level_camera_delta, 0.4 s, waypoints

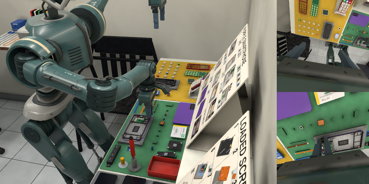R -1 712 1015, 1 100 0, -30 0 -95, 10. L 70 439 1368, 0 100 0, -29 0 -96, 110. Base. Camera 759, -3 51 86, 100 7 0

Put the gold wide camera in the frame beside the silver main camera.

R489505493500500500498 L500500500 B500500500
